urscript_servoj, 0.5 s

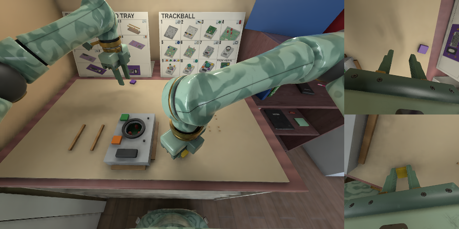R joints 117 18 -96 129 127 -98 99, 348 -30 25, 0 0 -100, 66 -75 0, 24. L joints 107 28 -79 68 132 -127 -22, 642 205 73, -1 0 -100, 96 -29 -1, 38. Torso joints 188. Base. Head 0 51. Camera 213 0 363, 63 0 -78, 0 -100 0
servoj([2.0428, 0.3058, -1.6685, 2.2441, 2.2199, -1.7114, 1.7192]) # right
rq_move(199) # right
servoj([1.8675, 0.4888, -1.3709, 1.1815, 2.3052, -2.2192, -0.3877]) # left
rq_move(166) # left
set_torso([0.188])
set_base([0.000, 0.000, 0.0000])
set_head([-0.0017, 0.8931])

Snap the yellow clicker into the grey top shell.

servoj([2.1315, 0.2676, -1.6233, 2.1302, 2.3570, -1.7397, 1.7692]) # right
rq_move(254) # right
servoj([1.8652, 0.4887, -1.3701, 1.1796, 2.3030, -2.2178, -0.3904]) # left
set_base([0.000, 0.000, -0.0005])
set_head([-0.0029, 0.8931])
